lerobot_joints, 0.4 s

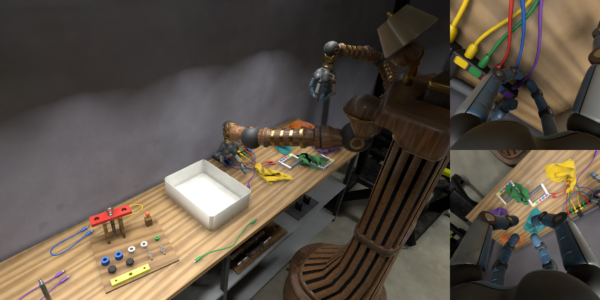R joints 58 103 -68 127 113 -99 65, 507 -213 486, 1 0 -100, 99 14 1, 44, tips 0 -32 178, 31 0 179, 0 31 178, -32 0 179. L joints 29 76 -106 62 87 -67 35, 818 207 21, 0 -6 -100, -100 -1 0, 163, tips 0 148 155, 18 1 178, 0 -34 132, -17 0 179. Torso joints 398. Base. Camera -288 1387 1170, 58 -60 -54, -69 -72 5
{"right_j1.pos": 58.0, "right_j2.pos": 102.7, "right_j3.pos": -68.2, "right_j4.pos": 126.5, "right_j5.pos": 112.8, "right_j6.pos": -99.1, "right_j7.pos": 64.9, "right_grip.pos": 22, "right_thumb_x.pos": 0.0, "right_thumb_y.pos": -31.7, "right_thumb_z.pos": 178.5, "right_index_x.pos": 31.5, "right_index_y.pos": -0.1, "right_index_z.pos": 178.6, "right_middle_x.pos": 0.2, "right_middle_y.pos": 31.4, "right_middle_z.pos": 178.5, "right_ring_x.pos": -31.7, "right_ring_y.pos": -0.1, "right_ring_z.pos": 178.7, "left_j1.pos": 29.1, "left_j2.pos": 76.1, "left_j3.pos": -106.4, "left_j4.pos": 62.1, "left_j5.pos": 87.4, "left_j6.pos": -66.9, "left_j7.pos": 35.4, "left_grip.pos": 83, "left_thumb_x.pos": 0.0, "left_thumb_y.pos": 148.4, "left_thumb_z.pos": 154.7, "left_index_x.pos": 17.5, "left_index_y.pos": 0.6, "left_index_z.pos": 178.4, "left_middle_x.pos": 0.1, "left_middle_y.pos": -34.2, "left_middle_z.pos": 132.3, "left_ring_x.pos": -17.3, "left_ring_y.pos": 0.3, "left_ring_z.pos": 179.0, "t1.pos": 398.0, "forward.pos": 0.0, "left.pos": 0.0, "turn_left.pos": 0.0}

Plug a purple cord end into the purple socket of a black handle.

{"right_j1.pos": 58.0, "right_j2.pos": 102.7, "right_j3.pos": -68.2, "right_j4.pos": 126.5, "right_j5.pos": 112.8, "right_j6.pos": -99.1, "right_j7.pos": 64.8, "right_grip.pos": 22, "right_thumb_x.pos": 0.0, "right_thumb_y.pos": -31.8, "right_thumb_z.pos": 178.5, "right_index_x.pos": 31.3, "right_index_y.pos": -0.1, "right_index_z.pos": 178.8, "right_middle_x.pos": 0.2, "right_middle_y.pos": 31.5, "right_middle_z.pos": 178.5, "right_ring_x.pos": -31.8, "right_ring_y.pos": 0.0, "right_ring_z.pos": 178.7, "left_j1.pos": 29.3, "left_j2.pos": 76.1, "left_j3.pos": -106.5, "left_j4.pos": 62.6, "left_j5.pos": 87.2, "left_j6.pos": -66.9, "left_j7.pos": 36.5, "left_grip.pos": 83, "left_thumb_x.pos": 0.0, "left_thumb_y.pos": 148.0, "left_thumb_z.pos": 155.0, "left_index_x.pos": 17.4, "left_index_y.pos": 0.9, "left_index_z.pos": 178.9, "left_middle_x.pos": 0.1, "left_middle_y.pos": -34.3, "left_middle_z.pos": 132.3, "left_ring_x.pos": -17.5, "left_ring_y.pos": 0.9, "left_ring_z.pos": 178.2, "t1.pos": 398.0, "forward.pos": 0.0, "left.pos": -0.1, "turn_left.pos": 0.0}
